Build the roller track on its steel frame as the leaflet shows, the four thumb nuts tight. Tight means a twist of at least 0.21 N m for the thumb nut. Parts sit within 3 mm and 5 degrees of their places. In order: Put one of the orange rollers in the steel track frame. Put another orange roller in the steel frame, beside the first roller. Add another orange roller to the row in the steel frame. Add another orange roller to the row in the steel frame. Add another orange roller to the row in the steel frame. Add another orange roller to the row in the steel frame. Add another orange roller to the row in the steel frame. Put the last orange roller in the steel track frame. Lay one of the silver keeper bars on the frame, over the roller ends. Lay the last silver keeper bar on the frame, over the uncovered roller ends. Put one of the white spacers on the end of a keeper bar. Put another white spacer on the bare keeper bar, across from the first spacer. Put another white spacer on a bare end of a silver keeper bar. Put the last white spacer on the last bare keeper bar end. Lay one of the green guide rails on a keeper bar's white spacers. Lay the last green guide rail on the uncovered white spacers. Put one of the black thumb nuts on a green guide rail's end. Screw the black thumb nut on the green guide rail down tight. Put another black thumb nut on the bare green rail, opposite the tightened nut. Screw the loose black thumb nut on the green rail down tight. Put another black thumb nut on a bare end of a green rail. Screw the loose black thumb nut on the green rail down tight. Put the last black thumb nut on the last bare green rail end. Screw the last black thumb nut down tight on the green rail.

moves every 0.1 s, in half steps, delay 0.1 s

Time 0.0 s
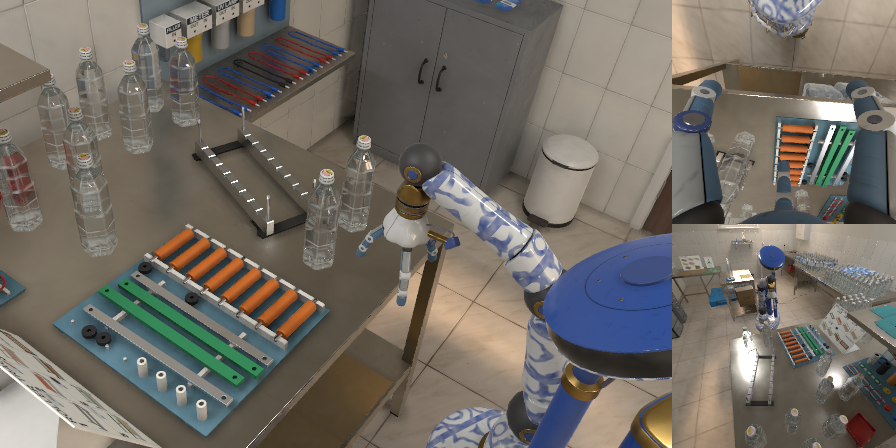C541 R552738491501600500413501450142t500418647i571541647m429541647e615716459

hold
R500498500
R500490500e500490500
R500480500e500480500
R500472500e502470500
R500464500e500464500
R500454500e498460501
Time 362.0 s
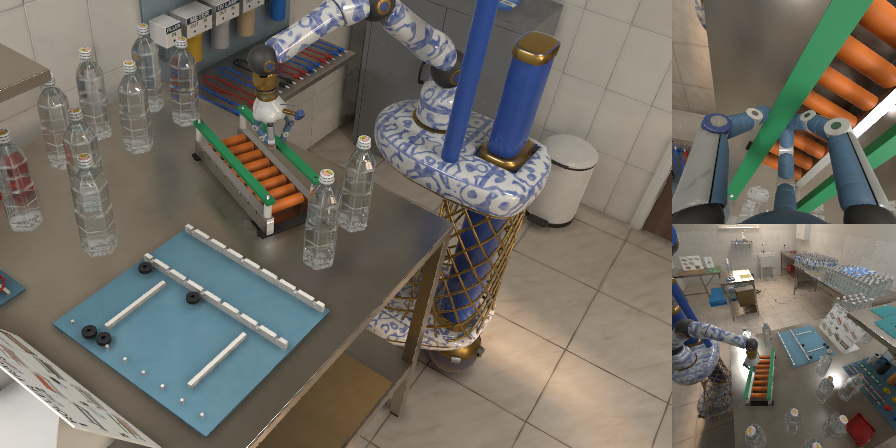C541 R483771636514599507417515446015t500474647i508507642m493508642e542682671

hold
R500500500
R498500500
R496502499
R496504499
R498504501
R498504501
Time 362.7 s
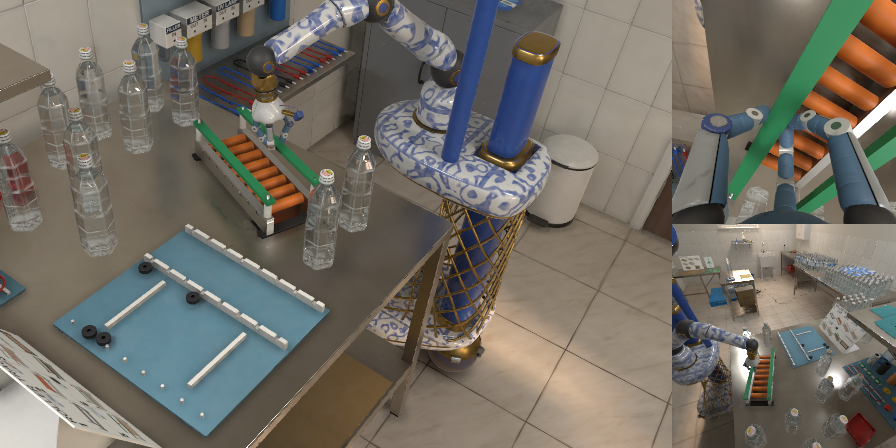C541 R483771636514599507417515446015t500474647i508507642m493508642e541683671

R500506500
R502506499
R502506499501500496500
R500500500500500500500
hold
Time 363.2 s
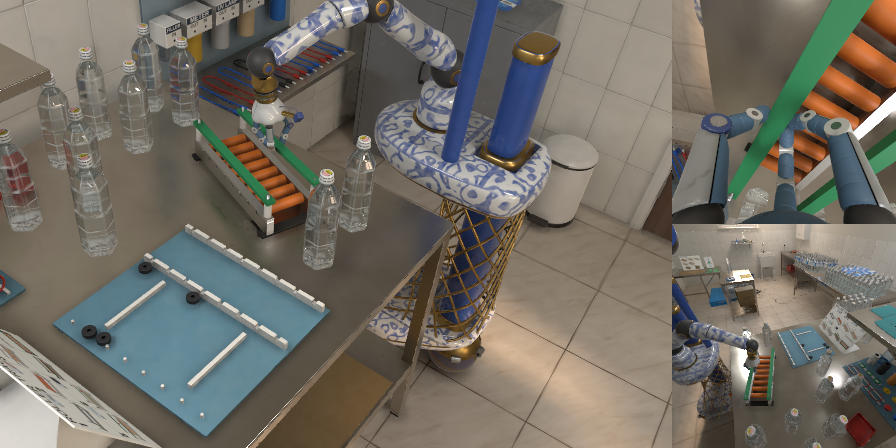C541 R483773636515599507417516446015t500474647i508507642m493508642e541684671

hold
hold
hold
R500498500
hold
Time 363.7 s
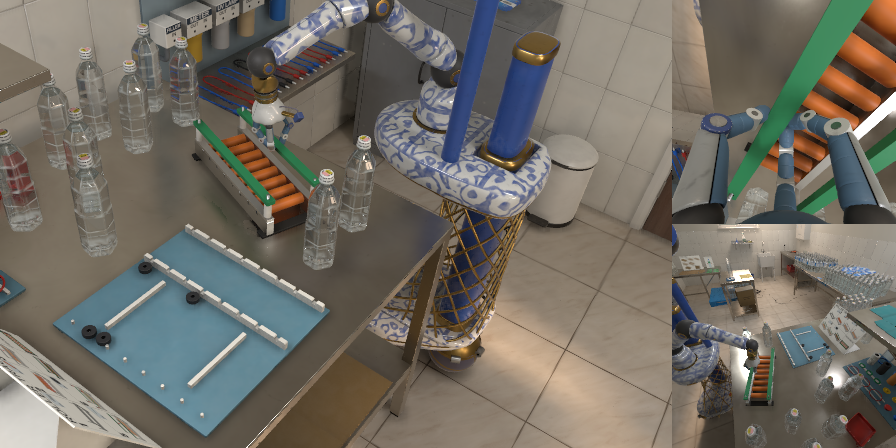C541 R483772636513599506417515446015t500474647i508507642m493508642e541683671

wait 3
R500498500
R502494500
R504492499
hold
R502498500
R500500502
R499500504
R495500503
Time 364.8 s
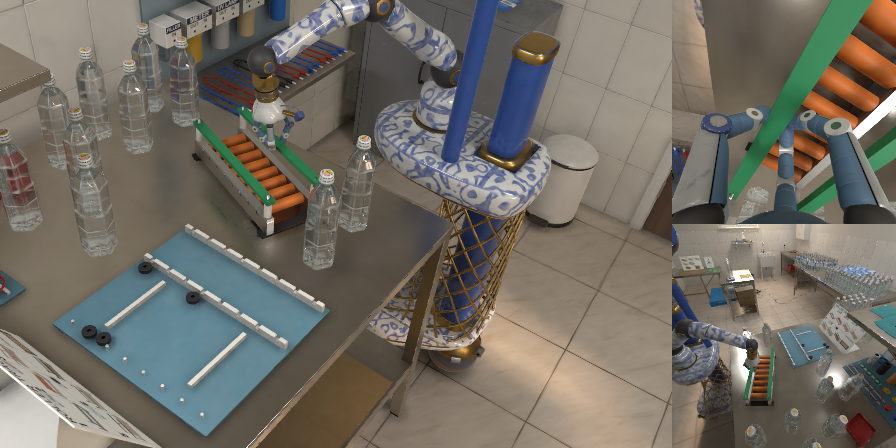C541 R483771636513599506417515446015t500474647i508507642m493508642e541683671

R496500499
hold
hold
R500500498
R501500496
R502500499
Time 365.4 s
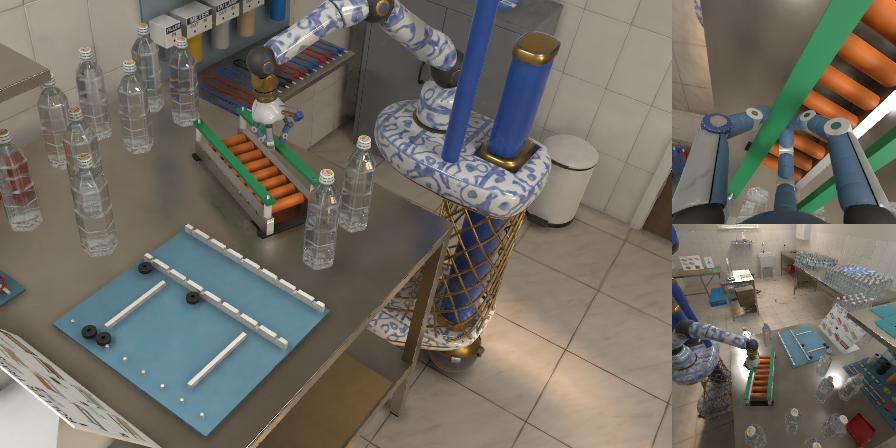C541 R483772636513599507417515446015t500474647i508507642m493508642e541683671

R502500500500500498500
R500504502501500496500
R498510501503500495500
R498512500505500495500
R500510498503500495500
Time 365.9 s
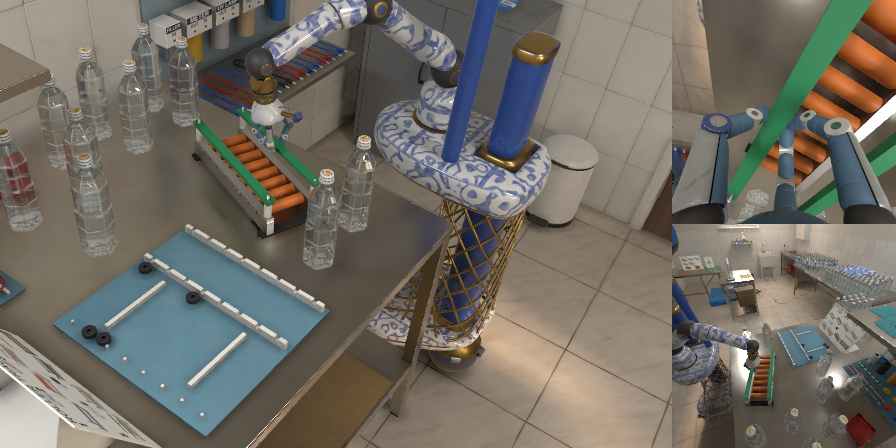C541 R483773636516598508418517446015t500474647i508507642m493508642e540685670

hold
R500504500500500498500
hold
hold
R500506500t500521491i499491498m502490497
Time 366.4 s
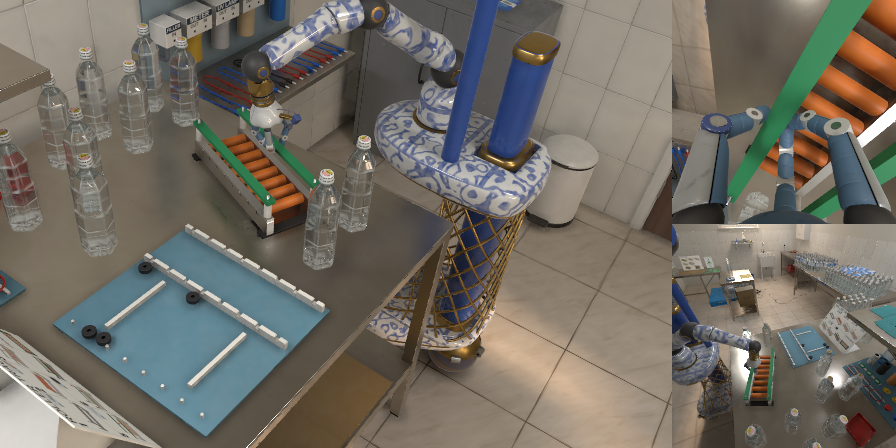C541 R483774636518598509418520446015t500474647i508507642m493507642e539687669

Rt500505498i500497499m500497499
Rt500499500i501500500m499500500
Rt500499499i502501500m498501500
Rt500499500i503501501
R502498500t500499500i503501501m497501501
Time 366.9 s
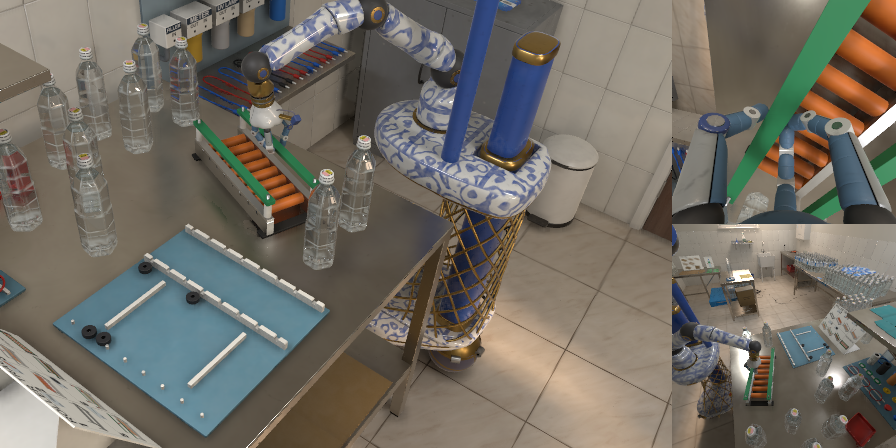C541 R483774636518598509418521446019t500471647i509508642m492509641e538688669

R502480500t500495500i512505503m488505503
R500460502t500489499i519509503m478509504
R501430504500504502500t500492499i516507503m482507503
R503410511501508502500t500498500i510505502m489504502
R506394526501512504500t500503500i505502501
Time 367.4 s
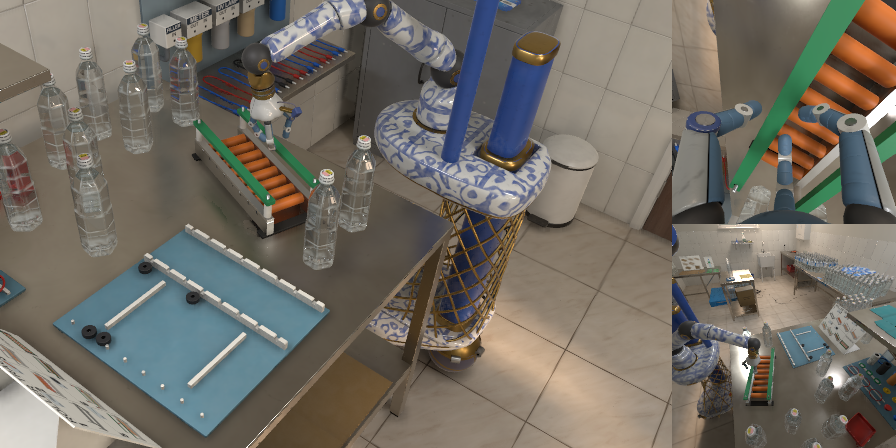C541 R483766636518598509417520447049t500462646i525515645m475516645e540684670

R506392541501516504500m498501501
R511400563501518504500t500502500
R513418580501518504500
R514438592501516504500
R513456594501514502500
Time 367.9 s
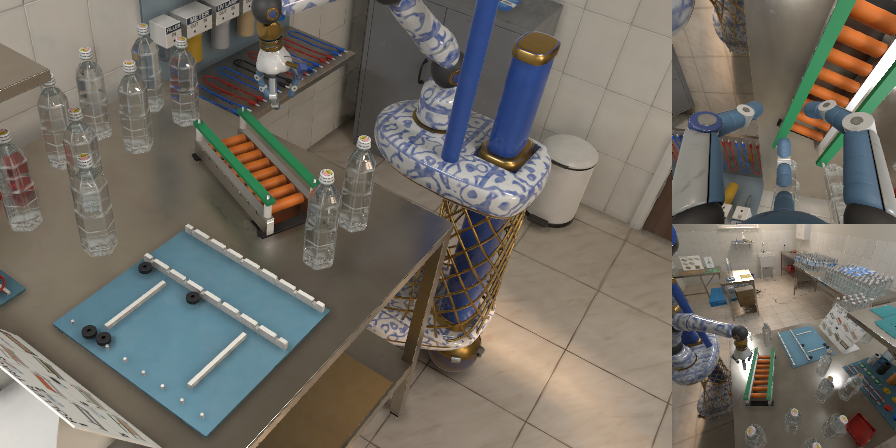C541 R485740649514599507410516460053t500465646i530517646m470517647e551672678

R510476575501510502500
R508490550502506500500
R504496526
hold
hold
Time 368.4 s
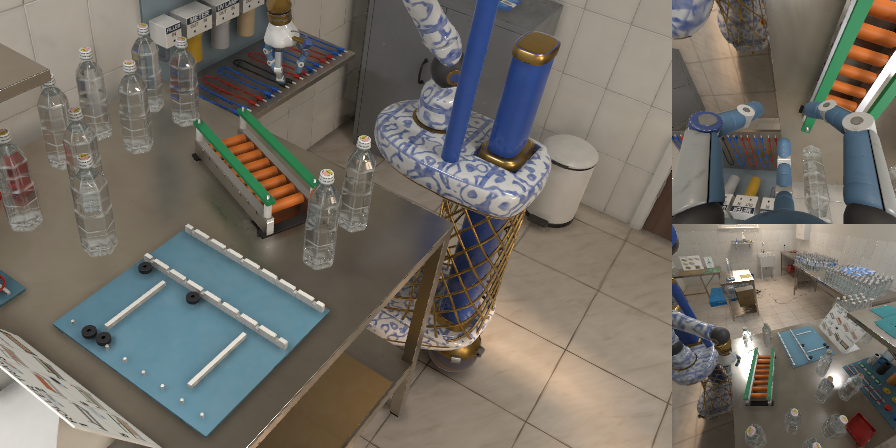C541 R488734666513599507407514467053t500465646i530517646m470517647e558665685

hold
hold
B496500500
B488499500
B479499500
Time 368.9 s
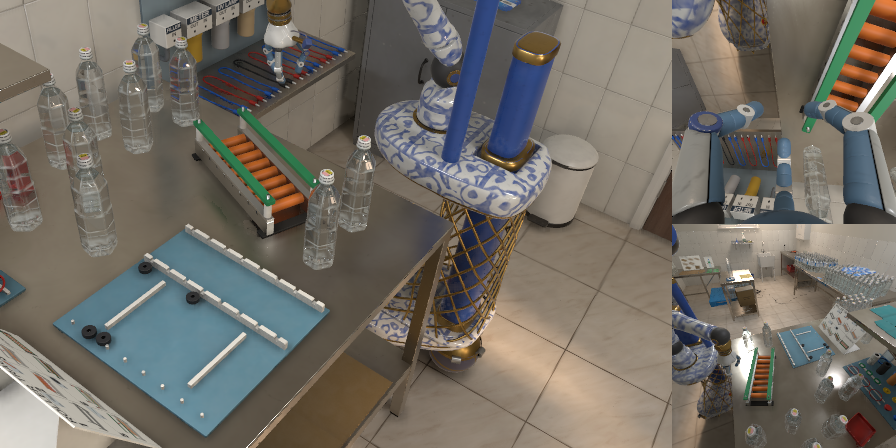C541 R489734665513599507407515467053t500465646i530517646m470517647e559665684

B471498500
B464498500
B457497501
B450497501
B443496501
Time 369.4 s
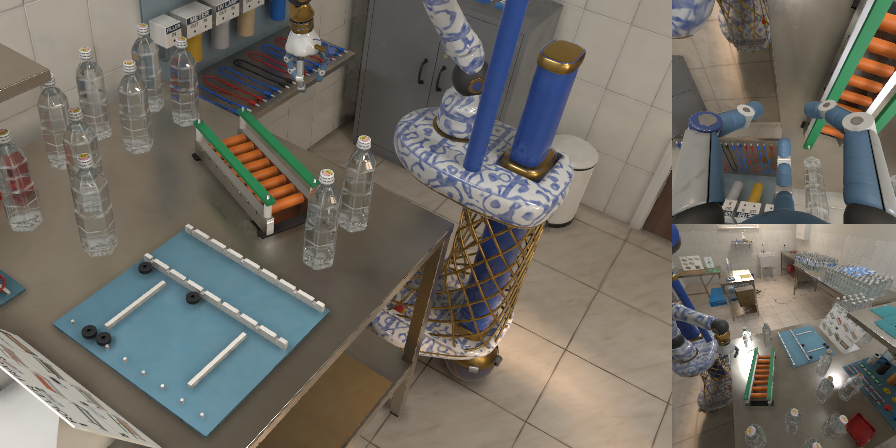C541 R504734655513599507407515467053t500465646i530517646m470517647e572665676

B439496500
B433496500
B432496501
B430496501
B429496501
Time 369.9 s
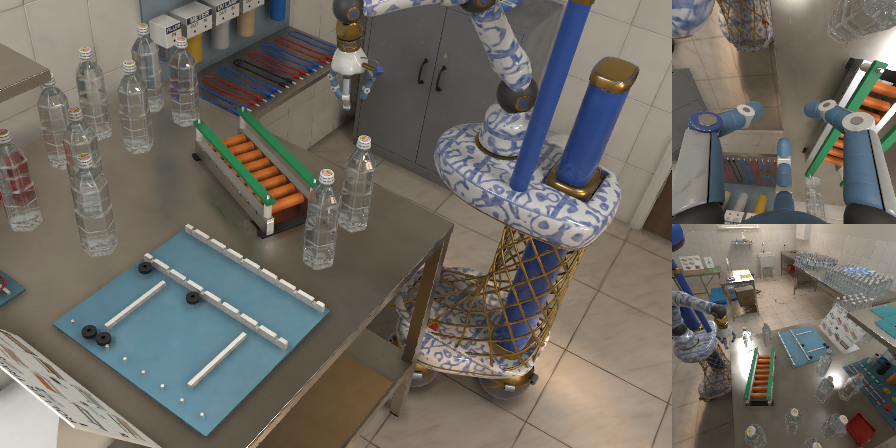C541 R537734634513599507407514467053t500465646i530517646m470517647e607665654

B428496501
B429495501
B432495500
B436496500
B440497501
